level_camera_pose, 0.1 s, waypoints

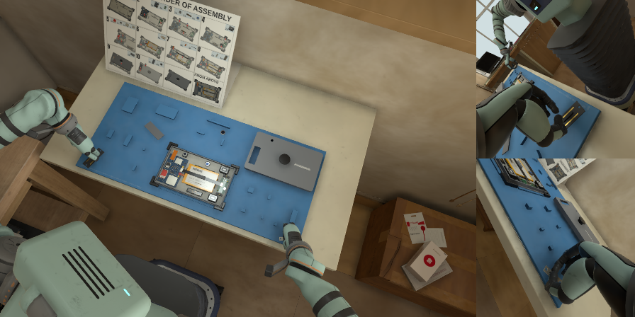R 168 989 144, 0 100 0, 2 0 100, 0, tips 15 33 90, 16 44 91, 6 36 61. L -404 967 385, 0 100 0, -80 0 60, 0, tips 15 -31 90, 16 -49 92, 5 -36 63. Base. Camera 996, 3 93 36, 100 -3 0
R542747286500600500502500600000t500500500i500500500m500500500 L399742346500600500420500560000t500500500i500500500m500500500 B500500500

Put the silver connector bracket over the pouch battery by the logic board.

R542747286500600500501500600001t500504498i500497499m500500497 Lt500501501 B499500500
